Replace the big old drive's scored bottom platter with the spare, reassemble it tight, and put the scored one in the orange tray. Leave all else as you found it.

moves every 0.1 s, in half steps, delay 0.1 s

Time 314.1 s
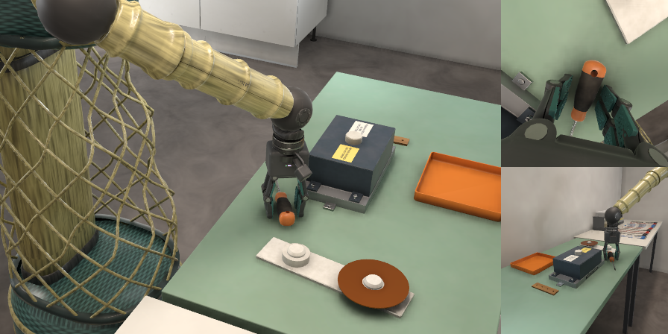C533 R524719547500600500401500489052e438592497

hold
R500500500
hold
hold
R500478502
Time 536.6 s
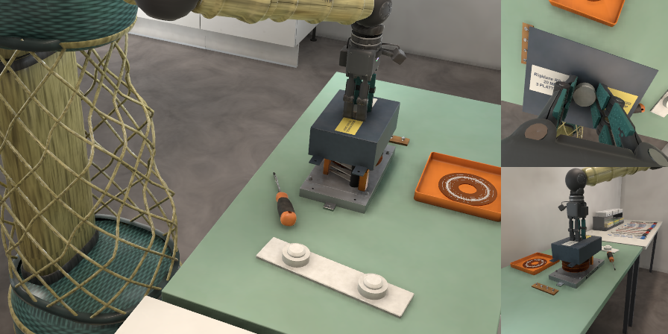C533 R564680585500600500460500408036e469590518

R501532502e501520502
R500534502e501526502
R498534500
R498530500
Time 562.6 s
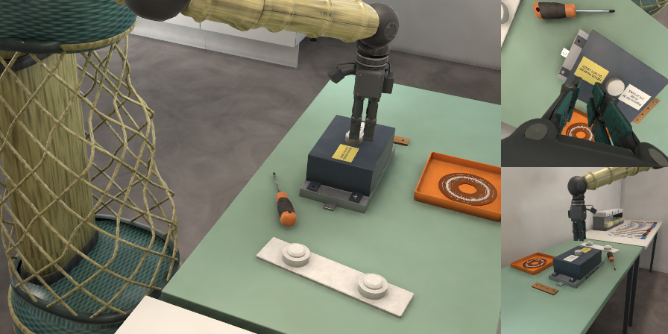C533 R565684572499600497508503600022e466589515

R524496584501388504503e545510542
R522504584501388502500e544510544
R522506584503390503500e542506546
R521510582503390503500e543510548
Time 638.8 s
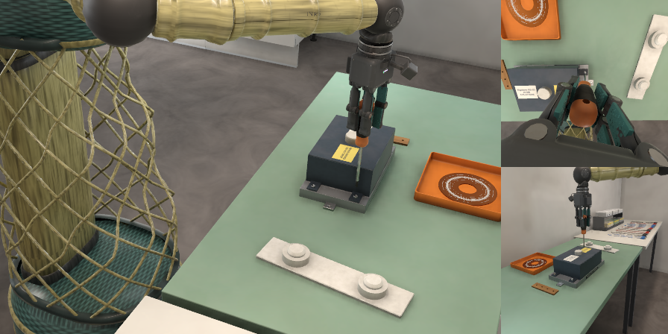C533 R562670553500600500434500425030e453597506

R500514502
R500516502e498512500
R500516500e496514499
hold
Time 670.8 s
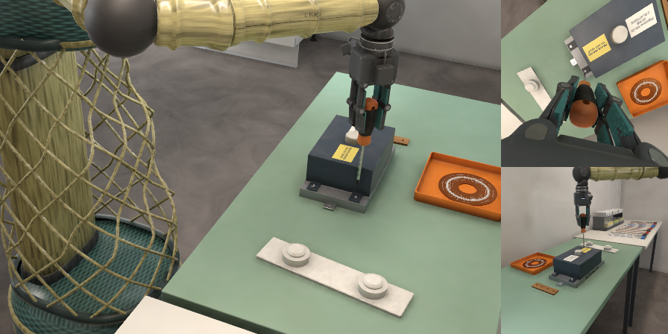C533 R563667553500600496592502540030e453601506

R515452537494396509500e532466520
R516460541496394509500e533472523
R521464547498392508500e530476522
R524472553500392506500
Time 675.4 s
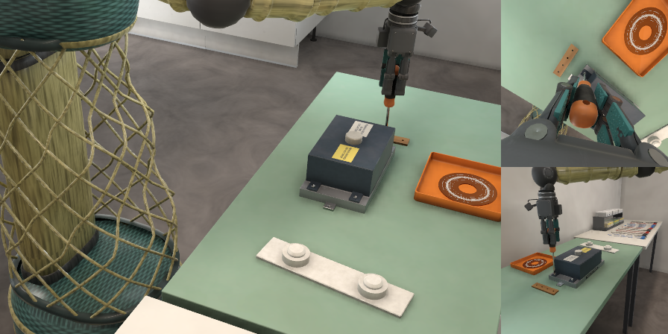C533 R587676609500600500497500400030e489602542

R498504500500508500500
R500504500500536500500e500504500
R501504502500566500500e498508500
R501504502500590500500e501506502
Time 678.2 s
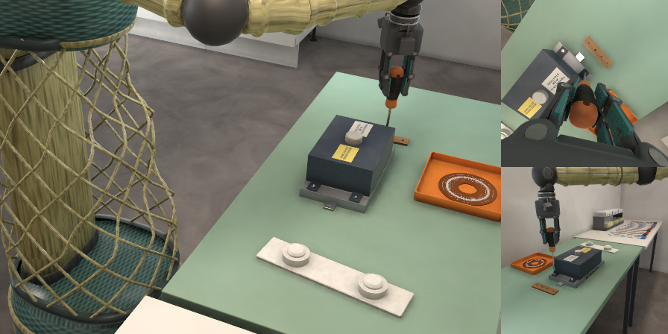C533 R588676608500600500600500500030e488611542

R498504501502598500500e496514499
R500504500502570500500
R500504502500530500500
hold
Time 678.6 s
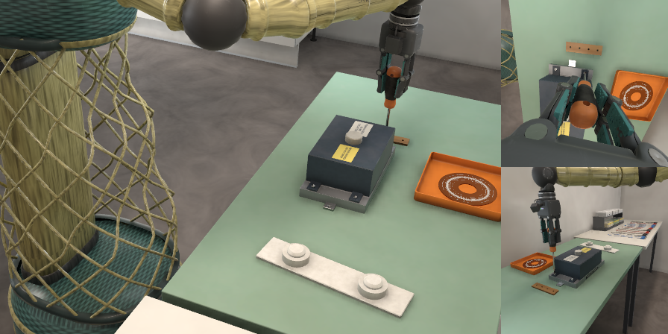C533 R587676608499600500583501444030e487613542

hold
R498498500
R499494498500492498500
R500494498500460500500e499498498
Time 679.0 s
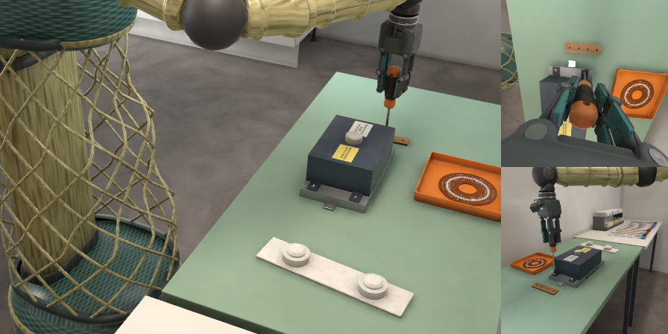C533 R587676608500600500583500444030e487613542

R502498499500426500500
R504500501500406500500e500492500
R504498501500402500500e503492503
R502498500498400500500e503492503
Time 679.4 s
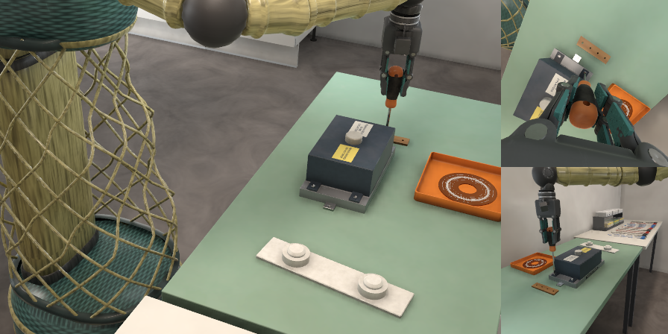C533 R588676608500600500600500497030e487611542

R503498503498400500500
R503498503500400500500e503492503
R503500503500400500500
R501500502500400500500e502492500
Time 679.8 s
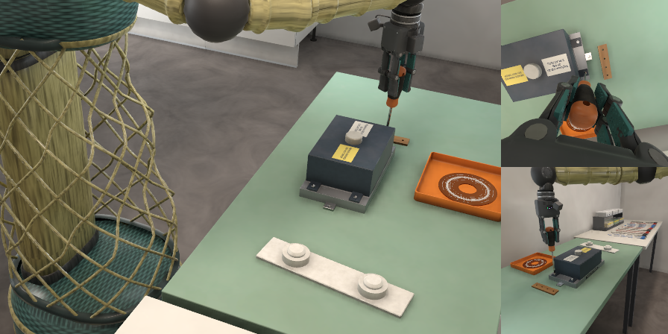C533 R588676608500600500575500566030e488609542

R501498504500400500500e503494503
R500500506500400500500e501496502
R501498504500400500500
R499498504500398500500e502490500
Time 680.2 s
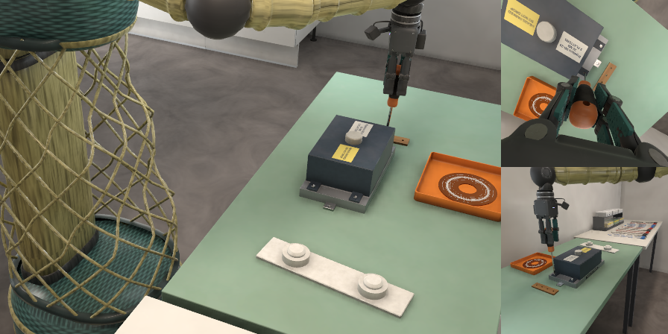C533 R589676609500600500509500600030e489608543

R499498504500400500500e500498500
R497502503500400500500e500498500
R497500503500400500500e499492498
R495500503500400500500e499496498
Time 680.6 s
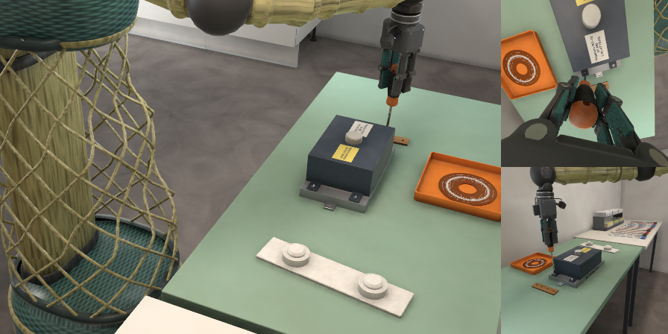C533 R589676610500600500437500578030e489606543

R495498503500400500500
R496498501500400500500e500490498
R496498501500400500500e499498498
R496500501500400500500e499498498
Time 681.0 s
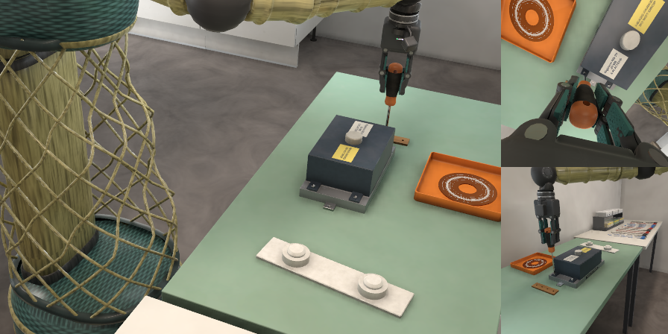C533 R588676610500600500401500513030e489604542

R496500499500400500500e499496498
R496500499498400500500e499494498
R497498497498400500500e499496498
R497498497500402500500
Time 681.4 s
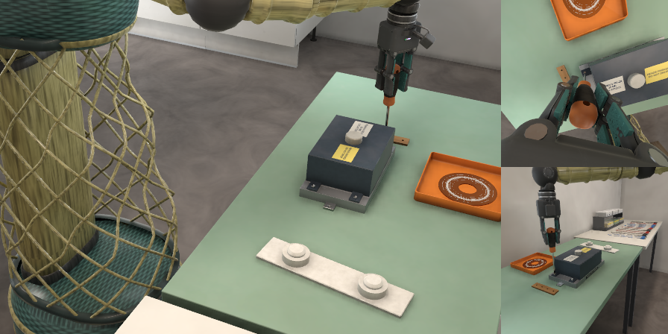C533 R587676610500600500419500441030e489604542

R498504500500430500500e502496500
R500506500500466500500
R500506502500506500500
R500504502500538500500e501508502
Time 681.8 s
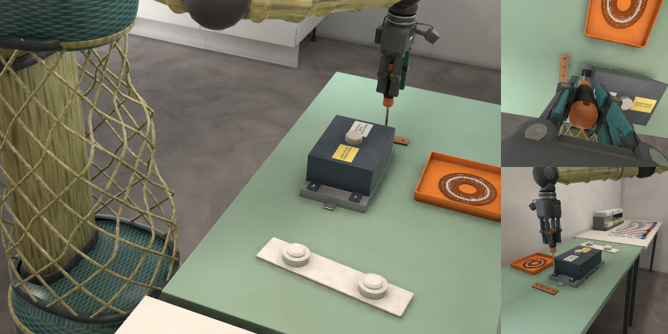C533 R587676609500600501449501414030e489603541

R501504502500566502500
R503504503500590502500e501508504
R503504503500602500500
R501504502500604500500e501508502
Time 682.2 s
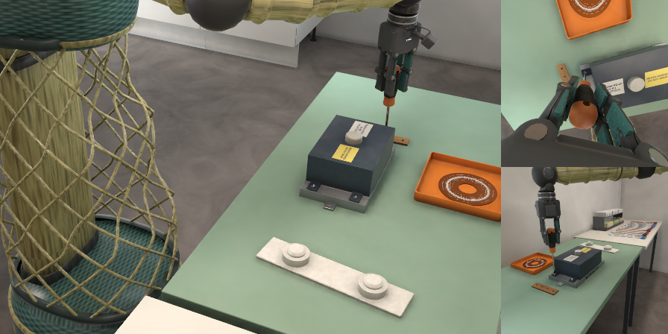C533 R587676610500600500412500452030e489604542

R504504501500604500500e500510502
R504504499500604502500e501510504
R504504499500604502500e501508504
R502504499500602502500e503506505
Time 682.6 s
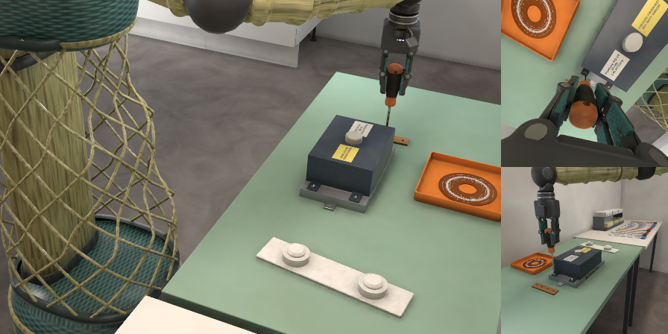C533 R588676610500600501404500527030e489605542

R502504499500602502500e501510504
R503504497500604502500
R501504496500604502500e500510502
R499504496500604500500
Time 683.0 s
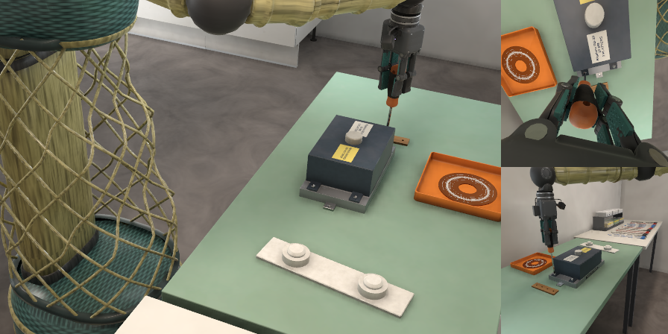C533 R589677610500600500450500587030e489606543

R499504496500602500500e500510500
R501504496500602502500e498514501
R499504496500602502500e496514499
R499504496500604502500
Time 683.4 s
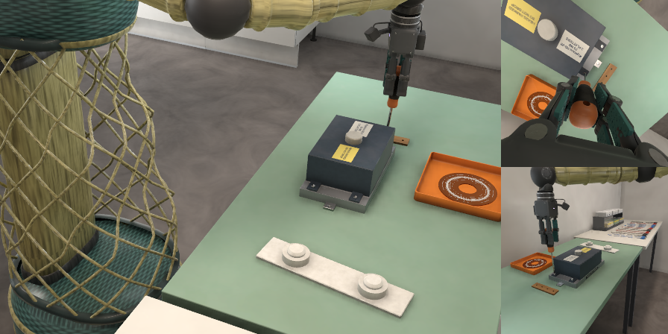C533 R589677609500600500524500597030e489608543

R497504495500602500500e497510497
R497504497500602500500e495516497
R497504497500602502500e496514499
R496504499500602502500e496512499
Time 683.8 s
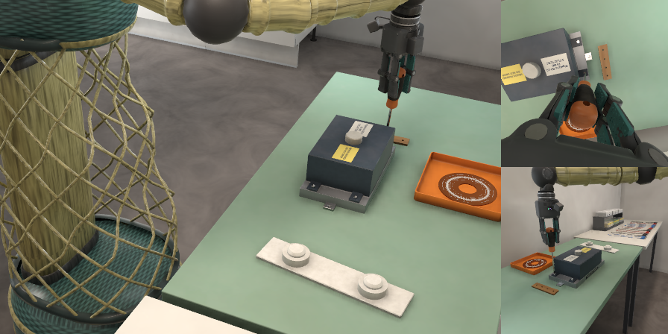C533 R588677608500600500585500552030e488610542

R496504499500602502500e496512499
R494504500500602500500e495514497
R496504501500602500500
R496504501500598502500e498514501
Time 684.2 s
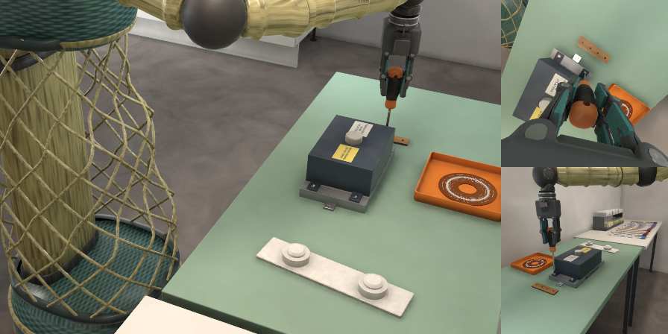C533 R587677608500600500598500478030e487612542

R498504501500564502500
R500504502500524500500
hold
hold
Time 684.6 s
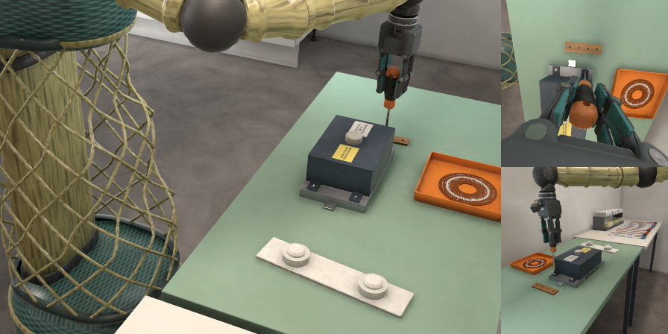C533 R587677608500600500582500443030e487614542

R500498500
R498494500500492500500
R500494498500460500500e500492498
R502496499500426500500e502492500
R504500501500408500500e506474501
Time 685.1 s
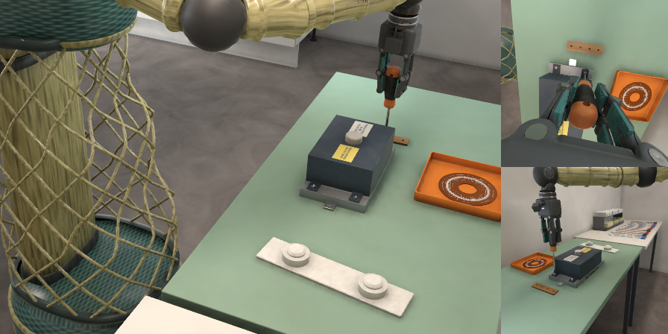C533 R587676607500600500589500454030e487613541

R506500501500402500500
R506498501500400500500
R503498503500400500500e505482503
R503498503500400500500
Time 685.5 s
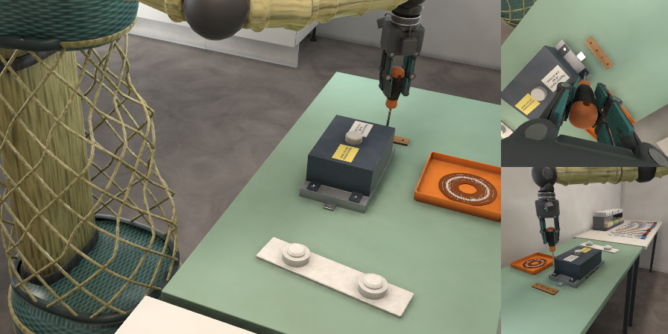C533 R588676607499600500597500525030e488607542

R503500505500400500500e501492502
R503500505500400498500e503496503
R503498505500400500500e500500502
R501498504500400500500
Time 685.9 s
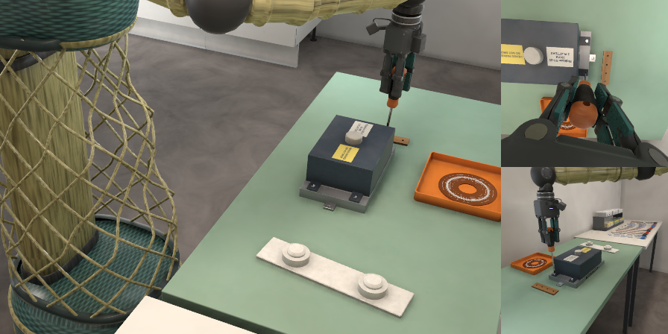C533 R589676608500600500553500585030e489605542

R501500504498400500500e501494502
R499498506498398500500
R499500506500400500500e500494500
R497498503500400500500e500502500
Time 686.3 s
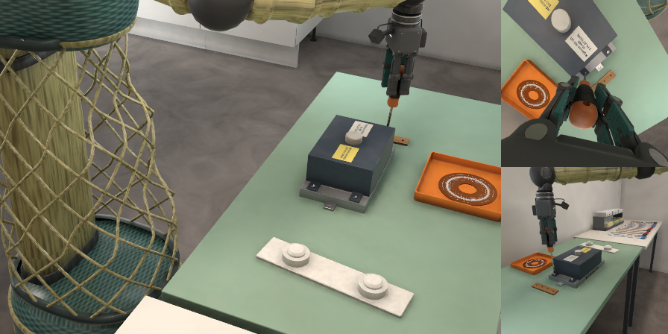C533 R589676609500600499480501598030e490603543

R495500505500400500500
R497498503500400500500e499492498
R495498503500400500500e499502498
R495500503500400500500
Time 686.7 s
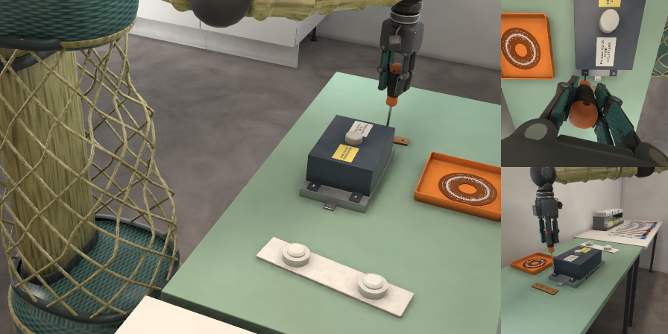C533 R589676610500600500418500557030e490603543

R496500501500400500500e499496498
R494498500500400500500
R494498500500400500500e497498495
R494498499500400500500
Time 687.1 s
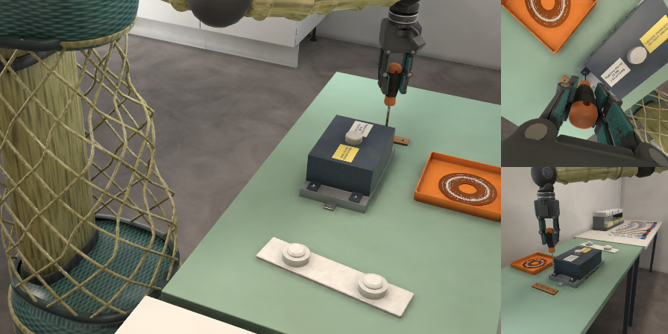C533 R587676610500600500401500485030e489602542

R495502497500398500500e497500495
R497500495500404500500
R498504500500432500500e500504500
R498506500500466502500
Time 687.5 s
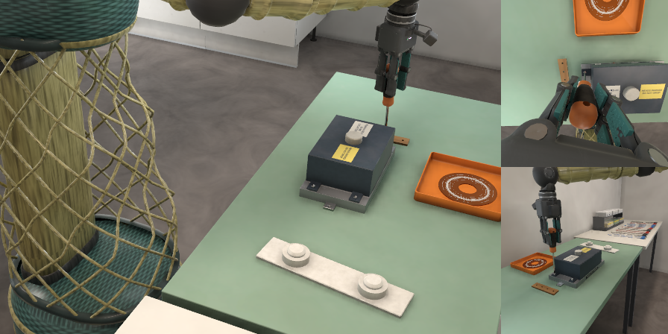C533 R586676610500600500438501421030e489601541

R500506502500504502500
R501504502500536500500
R501504502500568500500e501506502
R503504503500592500500e500512502
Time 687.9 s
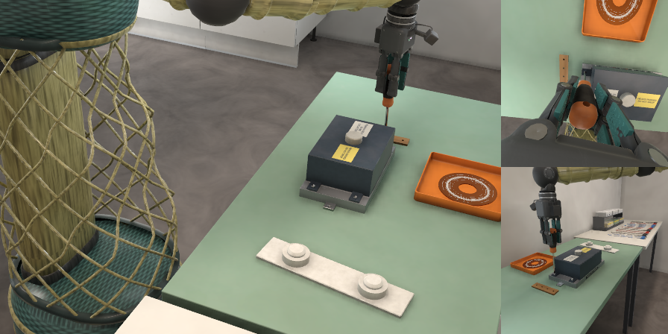C533 R586677610500600501440500420030e489601542

R505504503500602500500e503508505
R505504503500604502500e501504504
R504504501500604502500e503504505
R504504499500604500500e501506502
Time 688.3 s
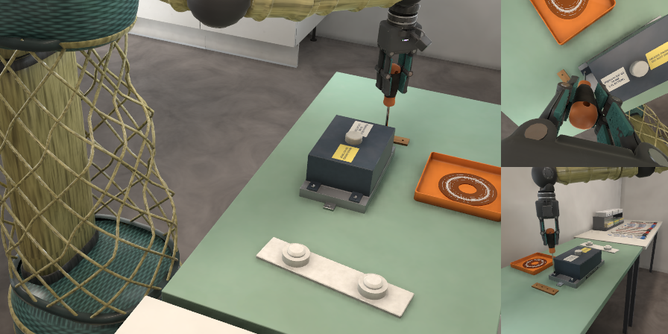C533 R587677610500600501402500479030e489602542

R502504499500604500500e501508502
R503504497500604502500e500506502
R503504497500604502500e500506502
R503504497500604502500e500508502
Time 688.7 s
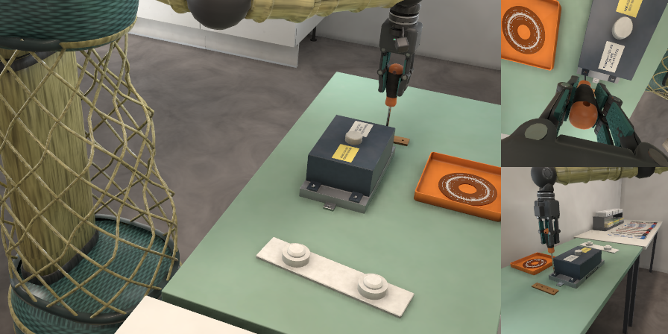C533 R588677610501600501415500553030e489603543

R501504496500604502500e500510502
R499504496500604502500
R499504496500606502500e498506500
R499504496500604502500
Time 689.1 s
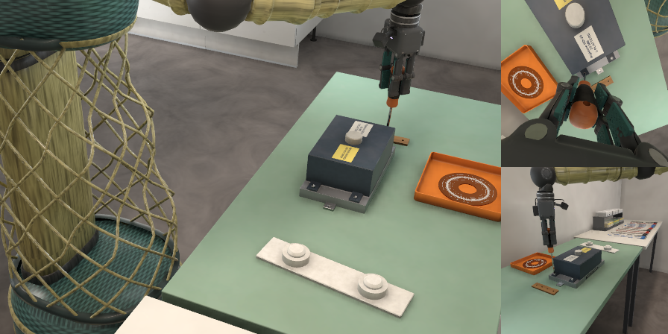C533 R589677609500600500476500597030e489604543

R499504496500604502500e498510500
R499504496500604500500
R497504497500604500500e497512497
R497504497500604500500
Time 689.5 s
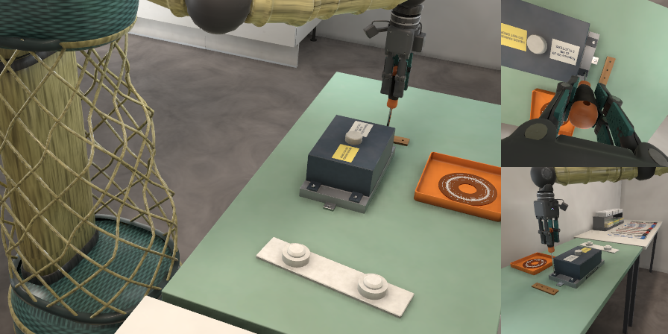C533 R589677609500600500551500586030e489605542

R496504499500604502500e495508497
R496504499501604502500e498514500
R496504501500602502500e500514502
R498504501500602502500
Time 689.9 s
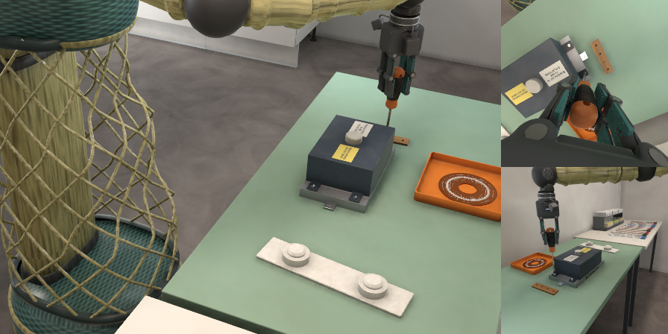C533 R588677608500600500597500526030e488607542

R497504503501602502500e496510499
R497504503502598500500e498514500
R498504501500564500500
R500504502
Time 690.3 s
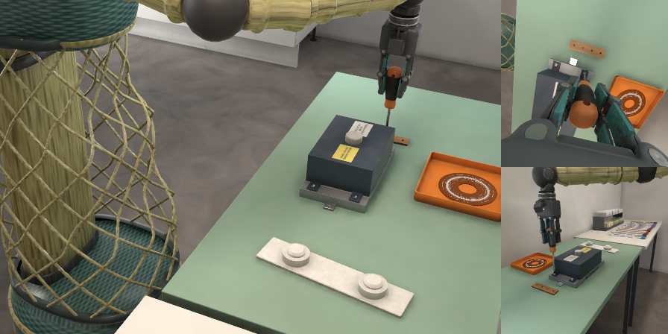C533 R587677608500600500588500453030e488609542

R500504502500506500500
hold
hold
R500498500
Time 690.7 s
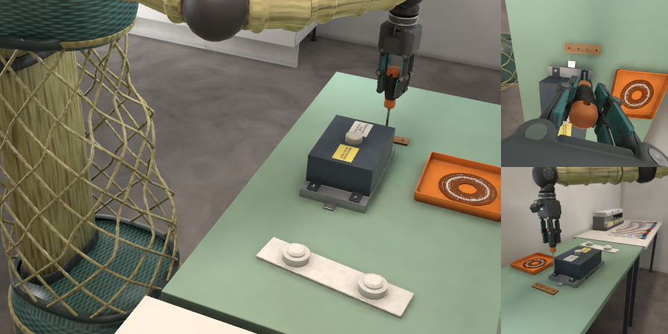C533 R587677608500600500582500443030e488609542

R500494500500492500500e500502500
R502494500500460500500
R501498502500426500500e503494503
R501498502500408500500e503496503
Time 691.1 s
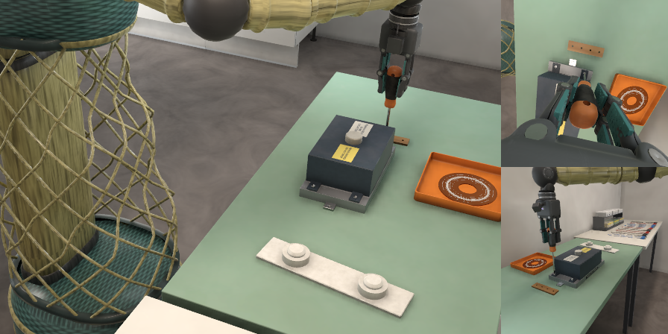C533 R588676608500600500592500461030e488608542

R500498500500402500500e502496500
R502498500500400500500
R502498500500400500500e503492503
R501498502500400500500e501498502
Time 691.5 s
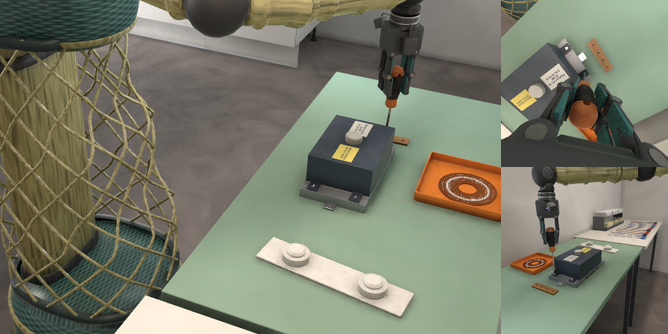C533 R588676608500600500594500534030e488606542

R500502502500400500500
R500500502500400500500e500494500
R500500502500400500500
R500500502498400500500e503494503
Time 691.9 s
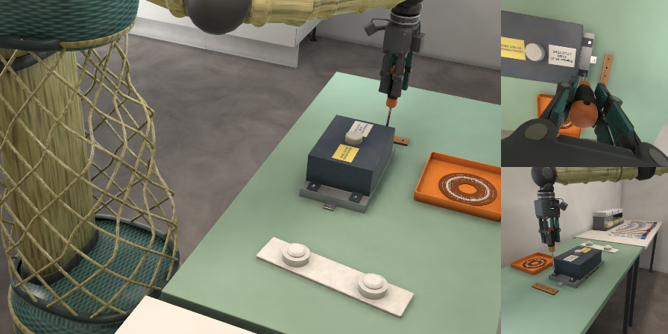C533 R588676609500600500545500589030e489605542

R500498502498400500500e503496503
R500498502500400500500e500500500
R500498502500400500500
R500500502500398500500e500494500
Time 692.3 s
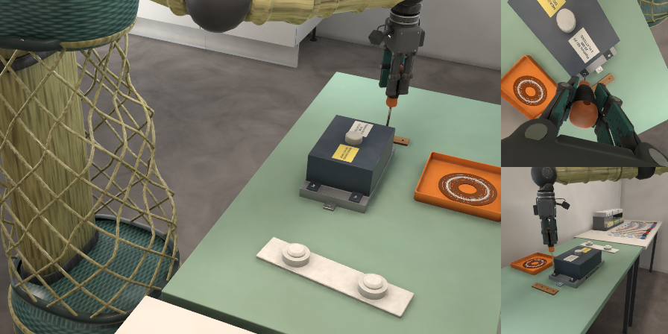C533 R588676609500600500471500596030e489604542

R500498502500400500500e500498500
R497500503500400500500e500500500
R498498501498400500500
R498500501500400500500e500496500
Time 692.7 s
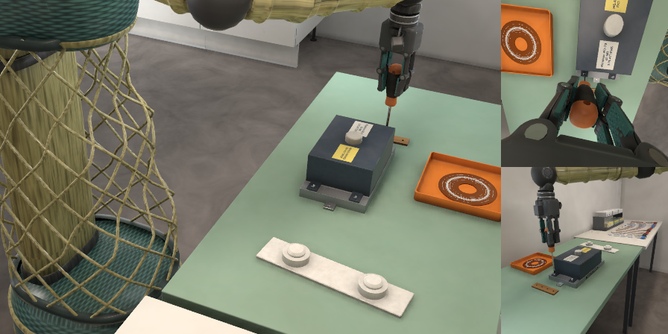C533 R588676609500600500413500549030e489603542

R498500501500400500500
R498500500500400498500e497500495
R498498500500400500500
R498500500500400500500e499496498
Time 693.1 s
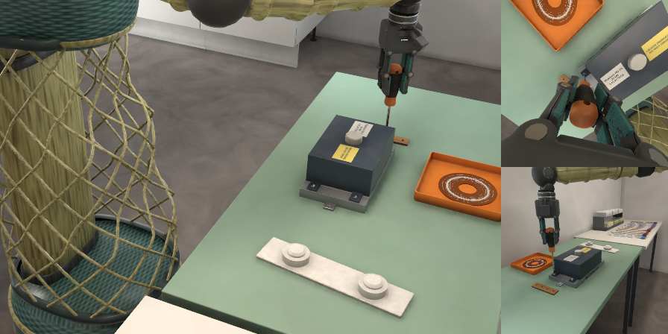C533 R587676609500600500403500475030e489602542

R498498500500400500500e502498500
R498500500500402500500e500504500
R500502498500430500500
R500506500500466500500
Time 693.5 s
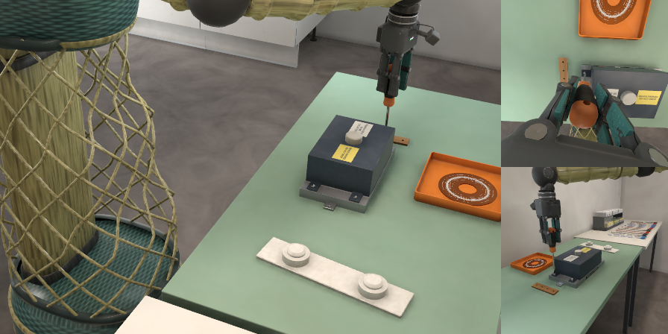C533 R587676609500600500444500417030e489602542

R500506502500506500500
R500504502500538500500e500504500
R500504502500568500500e500506500
R502504500500590500500e498508500
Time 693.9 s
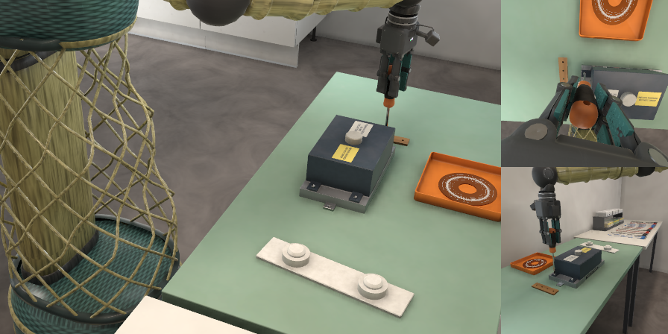C533 R587677609500600500435500424030e489601542

R502504500500600500500e498506500
R502504500500604500500e498506500
R502504500500604500500e498506500
R502504500500604500500e501506502
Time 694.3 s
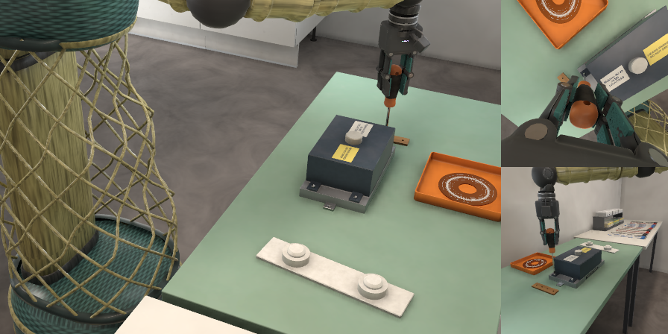C533 R588677609500600500401500488030e489602542

R502504500500604500500e501508502
R500504500500604500500e500506500
R500504500500604500500e500504500
R500504498500604500500e500506500
